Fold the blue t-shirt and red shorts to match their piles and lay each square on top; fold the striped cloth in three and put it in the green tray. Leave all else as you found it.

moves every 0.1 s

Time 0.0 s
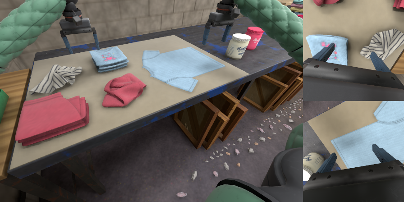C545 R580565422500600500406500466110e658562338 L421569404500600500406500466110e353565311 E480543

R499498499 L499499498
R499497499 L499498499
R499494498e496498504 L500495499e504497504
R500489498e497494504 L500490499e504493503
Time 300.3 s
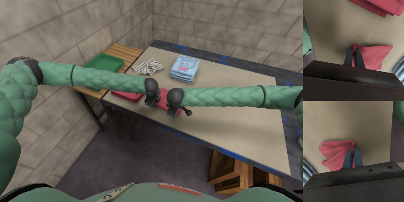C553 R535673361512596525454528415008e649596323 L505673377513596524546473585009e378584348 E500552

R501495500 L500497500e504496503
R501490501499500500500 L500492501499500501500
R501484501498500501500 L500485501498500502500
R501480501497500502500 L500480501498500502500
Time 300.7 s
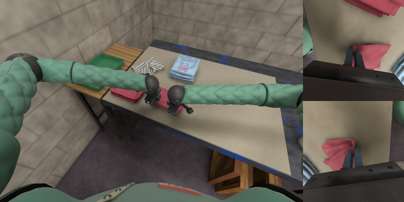C553 R536669361511597523454525415007e650594323 L505669377512597522546475585007e379581348 E500552

R501477501 L500477500498500502500
R500478500498500501500 L500478500498500502500
R499481500498500501500 L500480500498500502500
R499485501498500501500 L500484501
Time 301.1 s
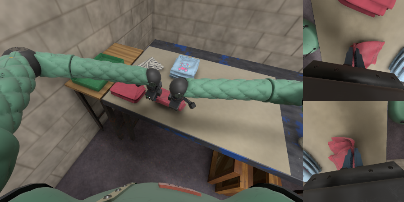C553 R536661362509598520454522414007e652591323 L506661378509598519547479586007e379576350 E500552

R500491500499500501500 L499491500
hold
hold
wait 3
R499500499 L499500500
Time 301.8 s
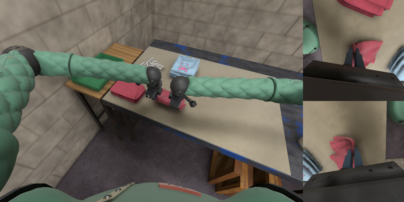C553 R536660362508598519453521414007e653590322 L506660378509598519547479586007e380575350 E500552

hold
hold
hold
R500494501 L500493501
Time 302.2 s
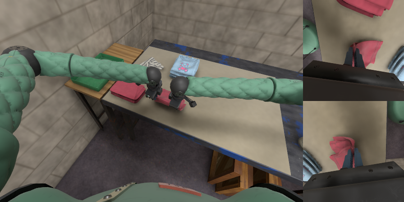C553 R536660362508598519453521414007e653590322 L506660378509598519547479586007e380575350 E500552

R501488503 L501488503
R502484505e500489504 L502484505
R503482507e500488504 L503483506
R503480508500500499500 L503480508
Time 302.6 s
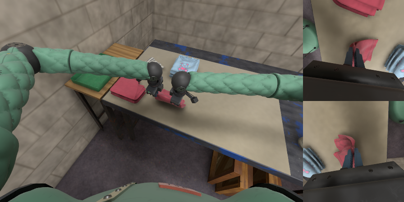C553 R537654364509598519453521414007e653586323 L507654381509598519547479586007e380573351 E500552

R504480508 L503479509
R504478510 L504478510499500499500
R505477511499501499500 L505477511
R505475512 L505475513e507488505
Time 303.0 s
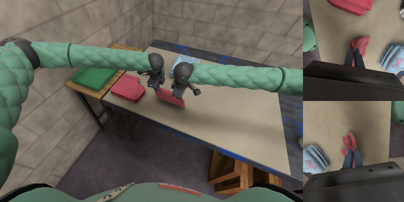C553 R539645369510598518453521414007e654582323 L509646385510598518547480586007e381569352 E500552

R505474514 L505474514e509486506
R506474515 L506473515
R506473518 L505472518
R505470522 L504470522
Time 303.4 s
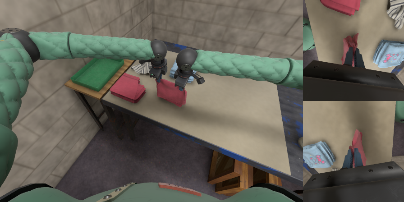C553 R542635376510598518453521414007e655576324 L511635392510598518547480586007e384562354 E500552

R503470524 L503470524
R502470526e493485510 L502470527
R500472526 L500472527
R497477525 L497477524
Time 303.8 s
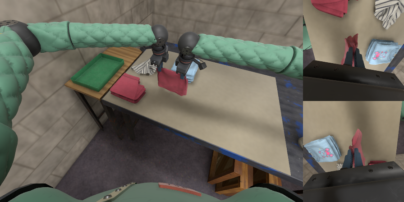C553 R543625386510598518453521414007e653570327 L512625402510598518547480586007e387557356 E500552

R494482522 L493482522
R487485523 L487485523e500496500
R480487523 L480488524e495497498
R473489525 L473490525e490497496
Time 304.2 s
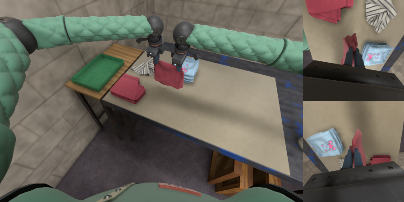C553 R537619397510598518453520414007e647568333 L506619413510598518547480586007e385553355 E500552

R469491525e466501527 L469492525
R465491526e462497528 L465490527
R464492524 L464491524
R465497520 L464497520
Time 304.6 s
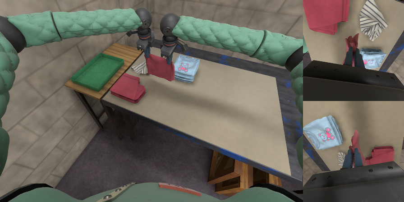C553 R524616408510598518453520414007e634566343 L493616424510598518547480586007e379551351 E500552

R466497519 L466497519
R467498517 L467498517
R469499516 L469498515501499500500
R471499514 L471498514
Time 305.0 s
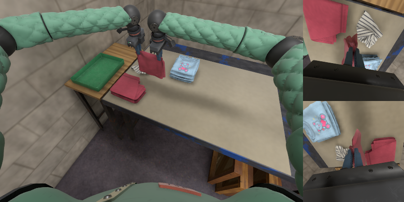C553 R511616415510598518453520414007e621567350 L480616431510598518546479586007e372552348 E500552

R472499514501499500500e467501515 L472498514
R473499513e467501514 L472498514
R475499512e470500512 L474499512
R476500511e470502511 L476499511
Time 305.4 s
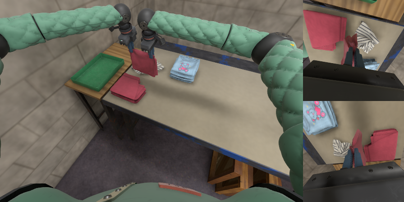C553 R501616420510598518454521414007e610566356 L470616436510598518546479586007e367553345 E500552

R477499511e470504510 L477499511
R480500510e471505509 L479499510
R480500509 L480500509
R483500507 L482500508
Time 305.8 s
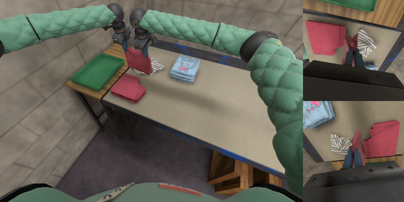C553 R491617426510598518454521414007e600566359 L460617441510598518546479586007e364553342 E500552

R484500506 L484500507
R486500505 L487500505
R488500504 L488500504
R494499502 L493499502
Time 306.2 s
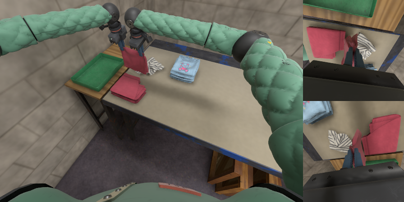C553 R485618428510598518454521414007e594567361 L455618444510598519546479586007e362554341 E500552

R498499500 L497498500500499500500
L501498499
hold
hold
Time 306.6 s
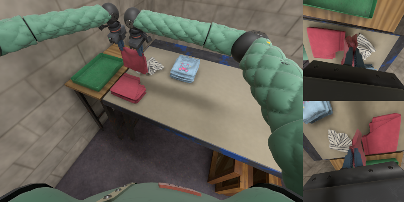C553 R485618428510598519454521414007e593567361 L454618444510598518546479586007e362554341 E500552

R501498499
R502498499 L501497499
R503497499 L502497499
hold
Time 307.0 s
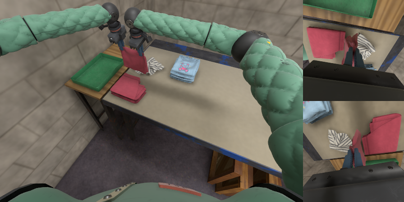C553 R485617428510598519454521414007e593567361 L454618444510598518546479586007e362554341 E500552

hold
hold
hold
hold
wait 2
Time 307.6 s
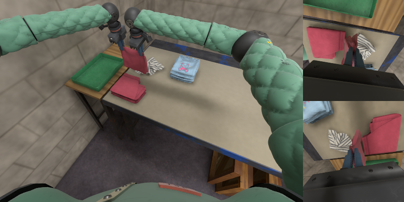C553 R485617428510598519454521414007e593567361 L454618444510598518546479587007e362554341 E500552

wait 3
R500500495 L500499495e505503503
R499502491501500499500 L499501491501500499500e500504500
R497504488502500499500 L497503488502500499500e496505497
R497506487503500499500 L496506487503500499500
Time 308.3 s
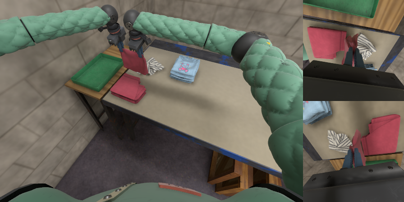C553 R484619426511597520454523414007e593568361 L453619442511597520545478586007e360554339 E500552

R496504486503500498500 L497504487503500499500
R497508484503500498500 L496508484503500499500
R495509483503500498500 L496509483503500498500
R496510483503500498500e493505501 L495510483503500498500
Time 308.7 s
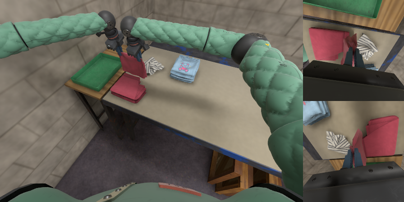C553 R482622420513596524455528415007e593569361 L451623436513596524545473585007e354556334 E500552

R494511482504500498500 L495510483504500498500
R495512482504500498500 L494512482505500498500
R494513482505500498500 L494513482505500497500
R494515482506500497500 L493515481506500497500
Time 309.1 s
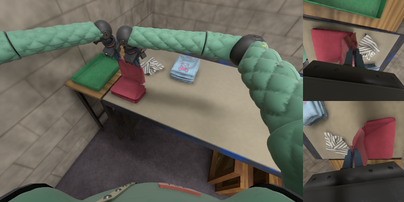C553 R480628413516594530456534417007e592571361 L449628429516594530544466583007e347560328 E500552

R494517482506500496500 L494516482506500497500e487512486
R494518482506500496500 L493518482506500497500e487513485
R493519481506500497500 L494518482506501496500e488514485
R493519482506500497500 L494519482507501496500e488516484
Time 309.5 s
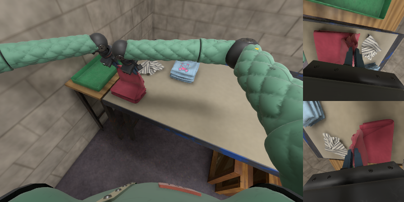C553 R477636407521590538458543421007e589574361 L446636422520590538542457580007e340564320 E500552

R494519483507500497500 L494518483507500496500e488514484
R495519483507500496500 L494519482507500496500
R494519483507500496500 L493518483508500496500
R494517483508500496500 L494518484508500496500
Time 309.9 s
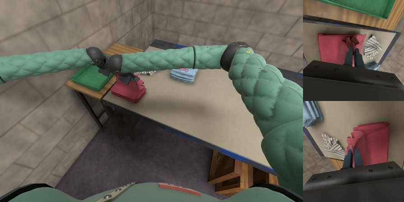C553 R474644400525585547460553425007e584578361 L443644416525585547540447575007e334569312 E500552

R495517484508500496500 L495517485508500496500
R496516486508500495500 L495516486508500496500
R495516487507500496500e480507501 L495516486508500496500
R495514487507500496500 L495515487507500496500
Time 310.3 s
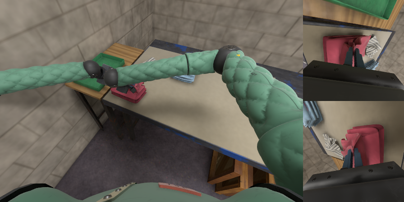C553 R472651395529578555463562431007e579581362 L441651411529579554537438569007e329575304 E500552

R496513488507500497500 L496513488507500497500
R497513489506500497500 L497512489506500497500
R498511490505500497500 L497511490506500497500
R497509491505500497500 L498509492505500497500
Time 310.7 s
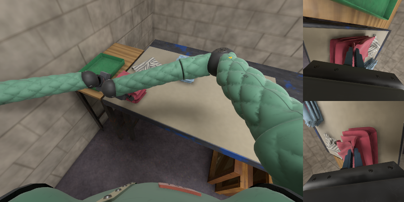C553 R470657391533571562467570437007e573584362 L439657406533571562533430563007e326580297 E500552

R497508492505500498500 L498508492505500498500
R499506494504500498500 L498506493504500498500
R500504496 L499504495
hold
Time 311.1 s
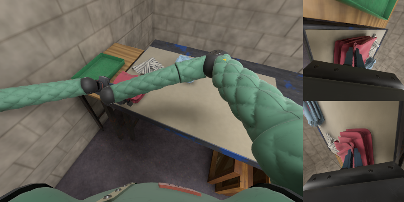C553 R469660389535566566469575441007e570586362 L438660404535567565531426559007e325583294 E500552

hold
hold
hold
hold
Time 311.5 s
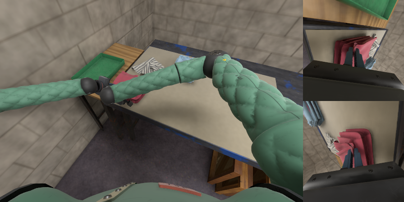C553 R469661389535567566469575441007e570586362 L438660404535567565531426559007e325583293 E500552

R501497500500500500511 L501497500500500500511
R502496501 L502496502
R503495502 L503495502
R502494501 L502495501
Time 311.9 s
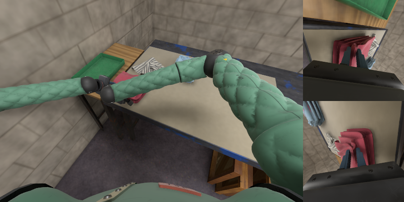C553 R469660389535567566469575441018e570586362 L438659405535567565531426559018e325583294 E500552

R499492495 L499492495
R495489488 L495489488
R492485483e489498501 L492485483
R491482481e488494502 L492482481
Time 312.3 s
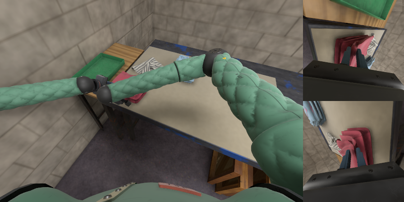C553 R466655385535567566469574441018e569585362 L436655400535567565531426559018e323581290 E500552

R494479485497500502500e493484504 L494480485497500502500
R497478490493500504500e499477505 L498478490493500504500
R501477495488500507500e512480504 L501476496488500507500
R503477496484500508500 L503476497484500509500
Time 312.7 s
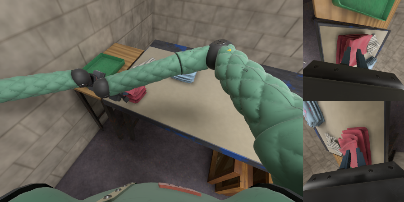C553 R466646381530576557464565433018e570576364 L435646397530576557536435567018e321573291 E500552

R505477497483500509500 L505477497483500509500e511477528
R504478497485500508500 L505477496485500508500e511481525
R504482497488500507500 L505481495487500507500e510485522
R503486496491500505500 L503485496490500505500
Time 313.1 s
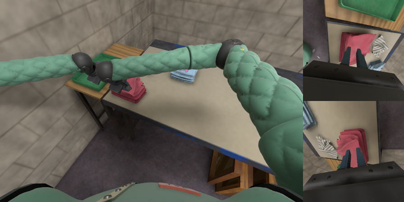C553 R466639380521589541458546421018e579575363 L435639396522589541541454579018e324565298 E500552

R502491497494500503500 L502490498494500503500
hold
hold
hold
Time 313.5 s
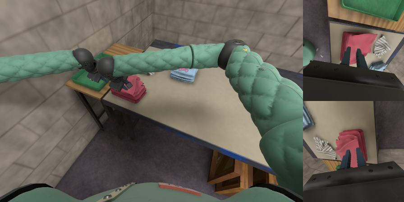C553 R467638380520591537458542420018e581576363 L436638396520591537542458580018e325564301 E500552

R501498499
hold
R503498503 L503498502500499500500
R508499509500501501500 L504498506499496499500
R513499516500502502503 L506499511499493497503
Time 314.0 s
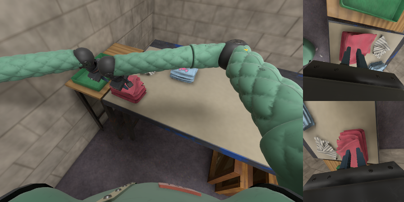C553 R468637382520591537457542420018e583576363 L436637397520591537540458581018e326564302 E500552

R515499520500502503500 L508499514499492496500
R518499523499502504506 L510499517499490496506
R519499525499502504500 L510499519499489496500
R522499529499502504503 L511500520498487495503
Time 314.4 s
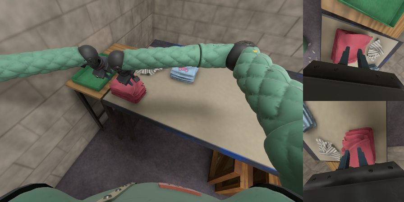C553 R474638391516592536453539421024e591576361 L440638404520590538526457587024e330566307 E500552

R523499532499503505500 L511500523498486494500
R524499533499503505503e519500495 L512500525498485494503
R525499535499503506500 L513501527498484494500
R526499538500503506504 L514501528498483493503
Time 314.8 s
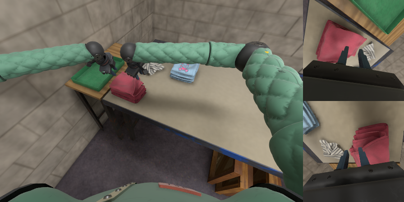C553 R483638405511594533447534422030e600576358 L444639415520590539503459591030e336569315 E500552

R527501538499503506500 L515502529498483493500e523510525
R526500538499503506500 L515502529498483493503e524509525
R527500539499503506500 L515502531498483492500e526511525
R526500539499503505504 L515503531498482492500
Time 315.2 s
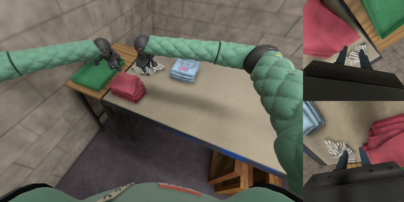C553 R494639422505595531441528424034e608577355 L449640427519589541476464590036e344572323 E500552

R525501537498503505500 L515504530497483492500
R525503536498504505500 L515505529497483492504
R524503535498504505500e498505500 L515506529497483492500
R522504533498503504504e495504501 L514506527498484493500
